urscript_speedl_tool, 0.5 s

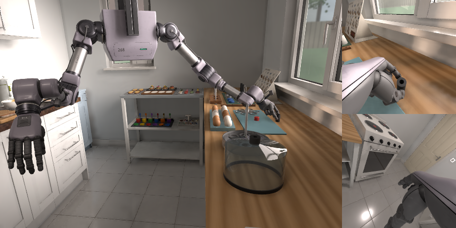R -408 290 579, 0 100 0, 37 0 -93, 96, tips 15 -12 123, 26 105 124, 5 106 125, -16 106 122, -40 102 103. L 643 400 1256, 42 82 -39, -60 -8 -80, 6, tips 13 -32 123, 22 -62 125, 5 -44 68, -11 -40 61, -27 -37 56. Base. Camera 1276, -1 27 96, 100 4 0

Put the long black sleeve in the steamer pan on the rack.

speedl(in_tool([0.000, 0.000, 0.000, 0.00, 0.00, 0.00]), a=5) # right
rq_move(0) # right
set_thumb([0.000, 0.000, 0.000]) # right
set_index([0.000, 0.000, 0.000]) # right
set_middle([0.000, 0.000, 0.000]) # right
set_ring([0.000, 0.000, 0.000]) # right
set_little([0.000, 0.000, 0.000]) # right
speedl(in_tool([0.023, 0.029, -0.038, -0.01, 0.00, 0.01]), a=5) # left
rq_move(255) # left
set_thumb([0.003, -0.001, 0.000]) # left
set_index([0.000, 0.000, 0.000]) # left
set_middle([0.000, 0.000, -0.009]) # left
set_ring([0.000, -0.002, -0.005]) # left
set_little([0.000, -0.002, -0.007]) # left
set_base([0.000, 0.000, 0.000])
